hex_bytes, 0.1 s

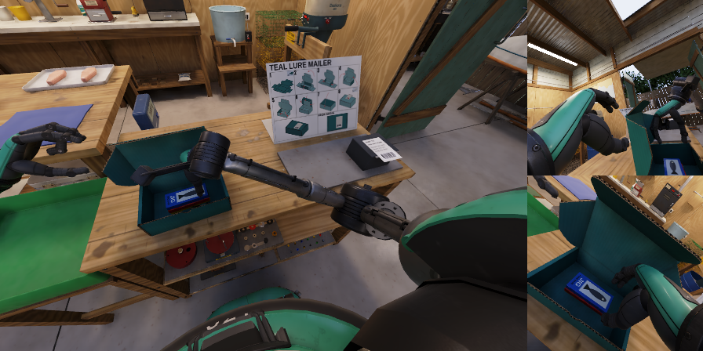R -177 385 294, -15 99 1, -50 -9 86, 60, tips 15 10 125, 23 85 126, 6 84 125, -10 40 66, -21 40 59. L -410 285 289, 90 35 28, -20 87 -45, 59, tips 15 -10 124, 24 -84 126, 6 -84 125, -10 -40 66, -21 -39 60. Base. Head -18 46. Camera 497, 2 77 64, 100 -3 0

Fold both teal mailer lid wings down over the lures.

79C7BC7637A989474572C7FF76280D80085A7F380084A80D7F37FD8208007F3827800800800800800800619800800800800800800800800800800800800800800800800800800800800
